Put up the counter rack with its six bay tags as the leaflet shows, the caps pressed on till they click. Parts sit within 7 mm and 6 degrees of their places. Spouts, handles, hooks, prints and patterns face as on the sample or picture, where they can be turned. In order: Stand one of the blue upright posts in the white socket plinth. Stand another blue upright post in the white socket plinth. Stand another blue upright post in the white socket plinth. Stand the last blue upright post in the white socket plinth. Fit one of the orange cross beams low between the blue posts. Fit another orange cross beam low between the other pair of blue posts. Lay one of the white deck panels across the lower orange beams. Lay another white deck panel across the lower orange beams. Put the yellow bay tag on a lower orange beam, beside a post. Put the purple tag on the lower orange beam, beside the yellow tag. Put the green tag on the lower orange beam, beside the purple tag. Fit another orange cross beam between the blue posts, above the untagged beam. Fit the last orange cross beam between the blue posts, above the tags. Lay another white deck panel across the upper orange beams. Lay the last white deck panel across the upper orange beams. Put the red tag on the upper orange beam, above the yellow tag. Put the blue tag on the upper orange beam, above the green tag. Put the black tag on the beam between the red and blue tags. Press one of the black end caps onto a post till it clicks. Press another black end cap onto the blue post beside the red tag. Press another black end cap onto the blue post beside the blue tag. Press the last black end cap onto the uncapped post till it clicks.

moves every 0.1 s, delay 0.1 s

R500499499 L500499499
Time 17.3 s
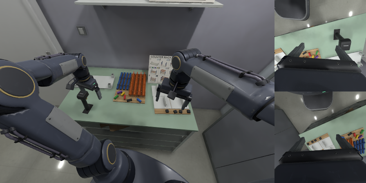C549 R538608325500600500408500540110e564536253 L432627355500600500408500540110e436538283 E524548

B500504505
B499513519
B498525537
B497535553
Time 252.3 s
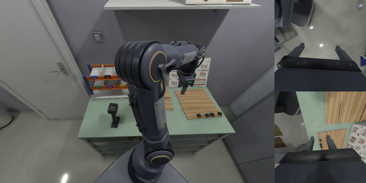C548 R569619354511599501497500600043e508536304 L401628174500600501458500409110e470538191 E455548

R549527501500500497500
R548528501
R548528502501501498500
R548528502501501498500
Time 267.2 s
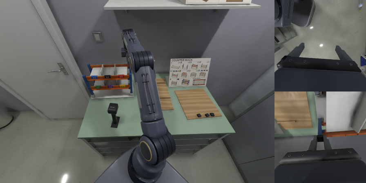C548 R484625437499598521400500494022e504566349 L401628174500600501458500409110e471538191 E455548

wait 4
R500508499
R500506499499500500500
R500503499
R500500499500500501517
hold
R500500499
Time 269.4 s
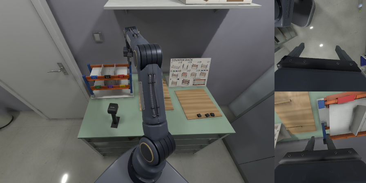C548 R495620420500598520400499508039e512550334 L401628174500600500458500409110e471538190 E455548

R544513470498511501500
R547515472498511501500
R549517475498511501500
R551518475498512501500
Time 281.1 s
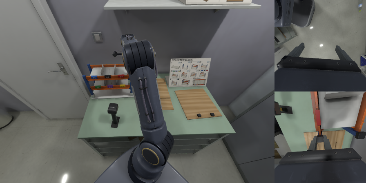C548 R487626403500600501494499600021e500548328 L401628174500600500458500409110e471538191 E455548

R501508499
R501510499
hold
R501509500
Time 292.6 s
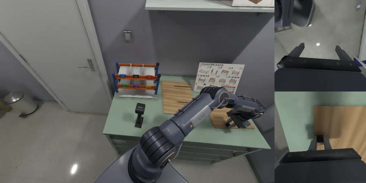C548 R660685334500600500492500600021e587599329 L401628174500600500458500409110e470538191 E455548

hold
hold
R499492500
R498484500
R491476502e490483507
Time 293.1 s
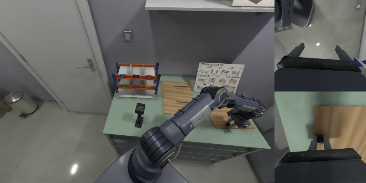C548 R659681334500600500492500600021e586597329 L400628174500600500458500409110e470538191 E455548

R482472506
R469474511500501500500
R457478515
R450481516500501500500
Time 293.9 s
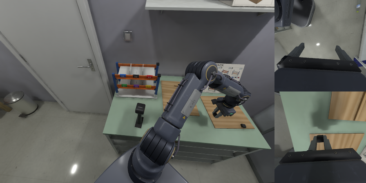C548 R627665346500600501494499600021e559567338 L401627174500600500458500409110e470538190 E455548

R449482517499501500500
R448482518499501500500
R448482517500501500500
R449482516500501500500e469473483
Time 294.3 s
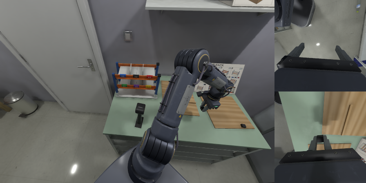C549 R605658353500600500495500600021e544554333 L401627174500600500458500409110e470538190 E455548

R449482517500501500500e472476480
R449482518500501501500
R448482518500501501500
R449482518500501500500
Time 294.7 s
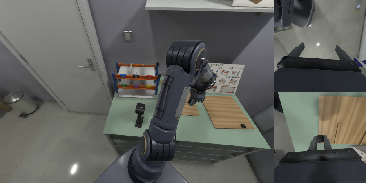C548 R581650361500600500497500600021e534544323 L401628174500600500458500409110e470538191 E455548

R448482518500501500500
R449482517
R449482517500501501500
R450483517500502500500
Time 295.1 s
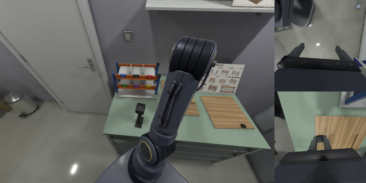C548 R562643368500600500498500600021e534539310 L401628174500600500458500409110e470538191 E455548

R449482518
R449482518
R449482517500501501500
R449483517500502501500
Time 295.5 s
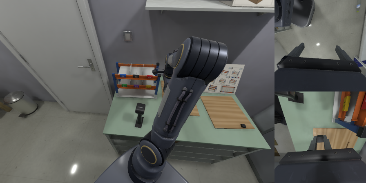C548 R541636375500600500500500600021e535538308 L401628174500600500458500409110e470538191 E455548

R450483517
R448483518
R449484517500501500500
R449485517
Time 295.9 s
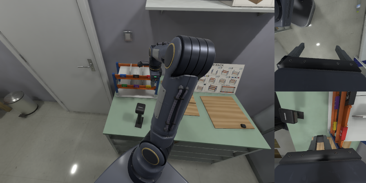C548 R519629382500600500502500600021e528538312 L401628174500600500458500409110e471538190 E455548

R448486517501501500500
R448487518
R448488518500501501500
R448490517500501501500
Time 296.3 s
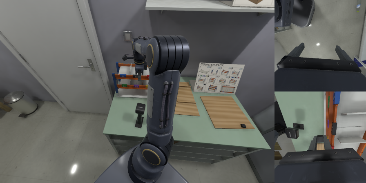C548 R497623390500600500503500600021e515540318 L401628174500600500458500409110e471538191 E455548

R448491517500501500500
R448491518500501500500
R447492518
R449492518501501501500
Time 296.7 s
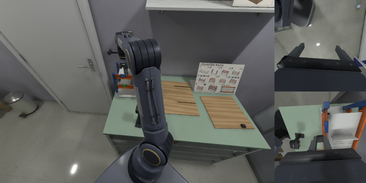C549 R475620397501600500505500600021e500547325 L401628174500600500458500409110e471538190 E455548

R450493517
R459499514500501500500
R472506509500501500500
R486509505
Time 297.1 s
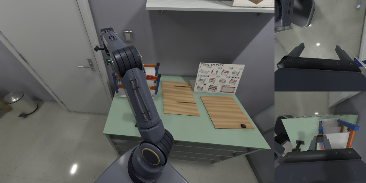C549 R458619403501600500506500600021e489556332 L401628174500600500458500409110e471538190 E455548

R496508501
R501505500
hold
hold
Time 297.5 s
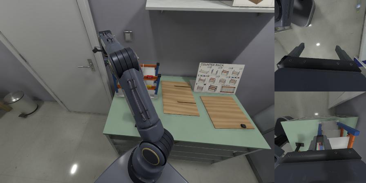C549 R456622404500600500506500600021e488557332 L401628174500600500458500409110e471538190 E455548

R501499499
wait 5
R502499499
hold
R502499499
hold
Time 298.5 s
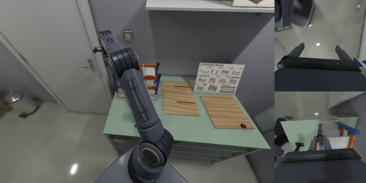C549 R457622404500600500506500600021e488556332 L401628174500600500458500409110e471538190 E455548

hold
R500500499
R500501499
R500503498
R500504498
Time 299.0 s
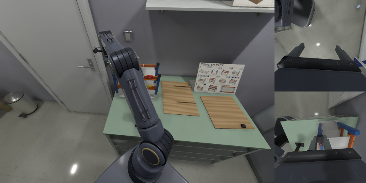C549 R457623404500600500506500600021e488556332 L401628174500600500458500409110e471538190 E455548

R500506498
R500508499
R500507499
R501504499
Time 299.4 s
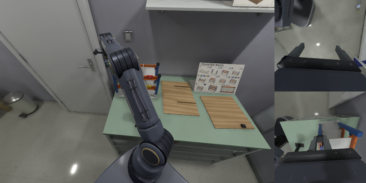C549 R456626403500600500506500600021e488557332 L401628174500600500458500409110e471538190 E455548

R501501499
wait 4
R501504499
R501506499
R501508499
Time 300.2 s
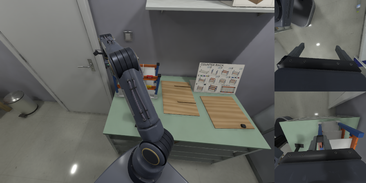C548 R456626404500600501506499600021e488557332 L401628174500600500458500409110e471538191 E455548

R501511500
hold
hold
hold
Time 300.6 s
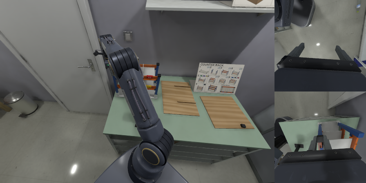C548 R456626404500600501506499600021e487557333 L401628174500600501458500409110e471538191 E455548

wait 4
R501508500
R501505500
R501503500
R501501500500500499517
hold
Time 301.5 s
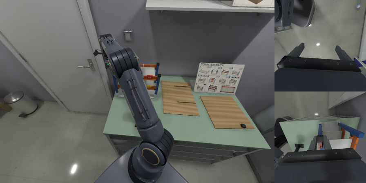C548 R456626404500600500506500600021e487557333 L401628174500600500458500409110e471538191 E455548

R502500499
R502500499
hold
hold
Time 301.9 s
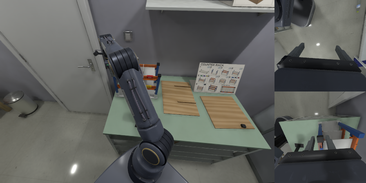C549 R456626403501600500506500600038e487557332 L401628174500600500458500409110e471538190 E455548

hold
R500494499
R502487498
R511482494
R523481488500501499500
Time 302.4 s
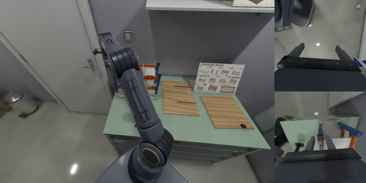C549 R458622402501600500506499600038e489555331 L401628174500600500458500409110e471538190 E455548

R537485480500501498500
R547490474500501498504
R552492471499501497500
R552493471499501497500
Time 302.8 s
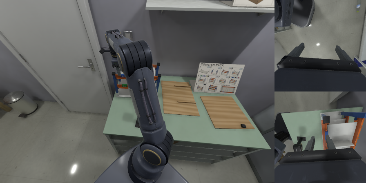C548 R476617393504600500508499600038e501544321 L401628174500600500458500409110e471538191 E455548

R551493472499501497500
R553493472499501497500
R553495473499501497500
R553497474499502497500
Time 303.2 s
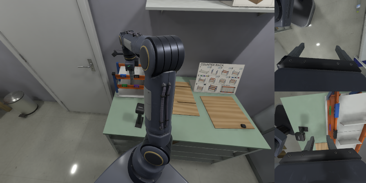C548 R498615382507600499509500600042e520537311 L401628174500600500458500409110e471538191 E455548

R552500477500502496500
R552503479500501496500
R553507480499501497500
R553510482499501497500
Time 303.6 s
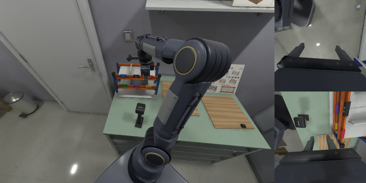C548 R520617372512599499511500599042e540538303 L401628174500600500458500409110e470538191 E455548

R553513484499501497500
R553515486499501497500
R555517487499502497500e526508485
R553517487500502496500
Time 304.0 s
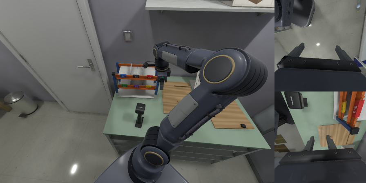C548 R543623366516599497513501599042e553541296 L401628174500600500458500409110e470538191 E455548

R552517487500501496500
R554518486499501497500
R553517487499501497500e510504490
R553517488500501497500e511505492
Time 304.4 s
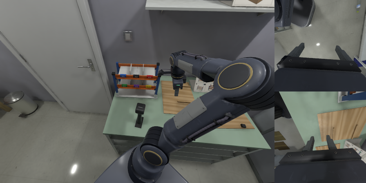C548 R565631361520598496514501599042e559543291 L401628174500600500458500409110e470538191 E455548

R554518487500501497500e510505494
R554518487500501497500e510505497
R554518487500501496500e514508498
R554517487500501496500e518512497
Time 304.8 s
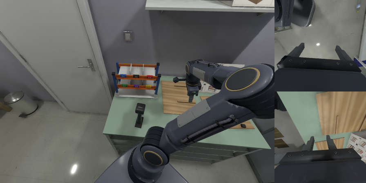C548 R588639356524597496516500599042e564546289 L401628174500600501458500409110e470538191 E455548

R553517487499501497500e521515496
R554517488500501497500e524518496
R554518487500501497500e525520495
R553517487500502496500e525521495
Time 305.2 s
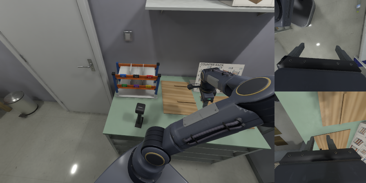C548 R611646350527596495517501599042e574553287 L401628174500600501458500409110e470538191 E455548

R554517487500502496500e524523496
R553517488500501497500
R553517487500501497500
R553516488499501496500
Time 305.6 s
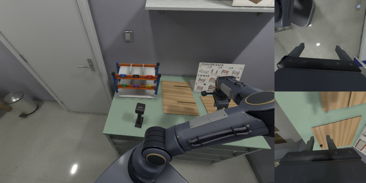C548 R633654345531595494519500598042e584564286 L401627174500600501458500409110e470538191 E455548

R553517488499501496500
R553517488500501497500
R554517487500501497500
R553516487500501496500
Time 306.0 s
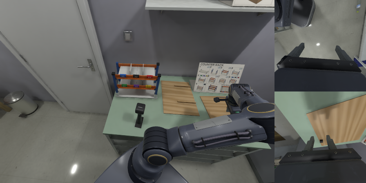C548 R656662339535593492521501598042e593577286 L401627174500600501458500409110e470538191 E455548

R553517488500501496500
R553516489500501496500
R543517491500501497500
R532517492
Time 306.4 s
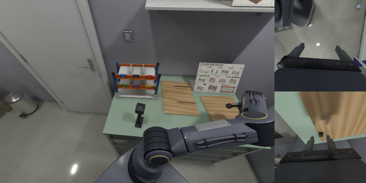C548 R677670334538592491522501598042e599593290 L400627174500600501458500409110e470538191 E455548

R518515496
R507510499
hold
R499500501
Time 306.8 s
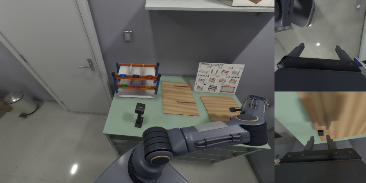C548 R683675333539592491522500598042e601599292 L400627174500600500458500409110e470538191 E455548

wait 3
R499498500
hold
R498498500
R497498501
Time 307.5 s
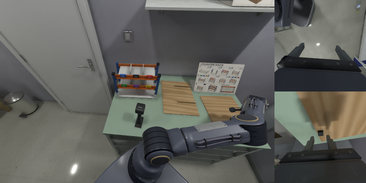C548 R682675333539592491522500597042e601599292 L400627174500600500458500409110e470538191 E455548

hold
R499498500
hold
R499499500
R500502500
R501505500
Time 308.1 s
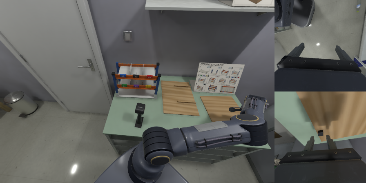C548 R682675334539592491522500597042e601599292 L400627174500600500458500409110e470538191 E455548

R503510500500501500500
R505513500
R506515499
R506514498500500499460
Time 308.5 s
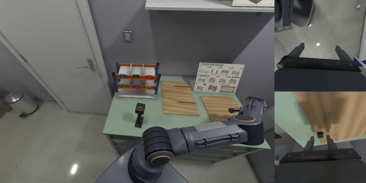C548 R684680333539592491523500597042e601605294 L400627174500600500458500409110e470538191 E455548

R504510499500500499460
R502506499500500500460
hold
R500500500500500500468
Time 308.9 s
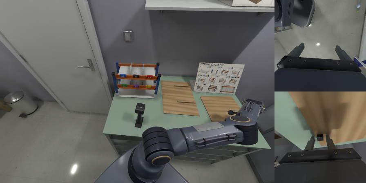C548 R686684333539592491523500597025e602608295 L400627174500600500458500409110e470538191 E455548

hold
hold
hold
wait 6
R498492500
